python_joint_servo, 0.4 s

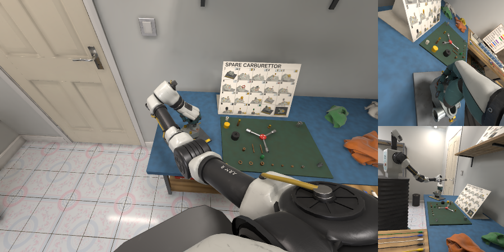R joints 46 -6 47 -37 -111 116, 540 -277 100, 0 0 -100, -49 -87 0, 0, tips 18 35 105, 19 57 108, 7 43 70, -10 40 63, -22 39 56. Torso joints 395. Base. Head -26 49. Camera 70 -37 694, 58 -28 -76, -43 -90 1
arm.servo_j([0.808, -0.100, 0.828, -0.643, -1.946, 2.023])
arm.gripper.move(0.000)
arm.move_thumb(0.018, 0.035, 0.105)
arm.move_index(0.019, 0.057, 0.108)
arm.move_middle(0.007, 0.043, 0.070)
arm.move_ring(-0.010, 0.040, 0.063)
arm.move_little(-0.022, 0.039, 0.056)
torso.move(0.395)
base.move(0.000, 0.000, 0.000)
head.move(-0.448, 0.851)

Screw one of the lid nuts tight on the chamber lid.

arm.servo_j([0.502, -0.107, 1.351, -0.697, -1.581, 1.138])
arm.move_thumb(0.017, 0.038, 0.107)
arm.move_index(0.019, 0.054, 0.108)
arm.move_middle(0.007, 0.043, 0.075)
arm.move_ring(-0.010, 0.040, 0.066)
arm.move_little(-0.021, 0.039, 0.060)
head.move(-0.446, 0.851)
